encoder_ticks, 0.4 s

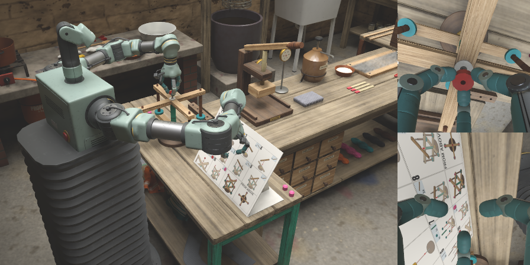R joints 104 67 -107 109 -118 102 56, 439 -388 991, -1 0 -100, -68 73 0, 42, tips 0 -29 133, 25 14 133, -25 15 133. L joints 86 24 -75 90 -141 130 144, 534 107 1031, 0 0 -100, -59 81 0, 22, tips 0 19 146, 17 -10 146, -16 -9 146. Torso joints 400. Base. Camera -490 -1278 1959, 54 63 -56, 76 -65 -1
3231,2812,827,3284,706,3207,2683,42,0,-29,133,25,14,133,-25,15,133,3025,2324,1196,3070,443,3524,3686,22,0,19,146,17,-10,146,-16,-9,146,400,0,0,2048

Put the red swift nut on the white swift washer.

3231,2812,827,3284,706,3207,2683,42,0,-29,133,25,14,133,-25,15,133,3019,2324,1195,3067,440,3519,3686,6,0,11,142,5,-3,140,-5,-4,140,400,0,0,2048
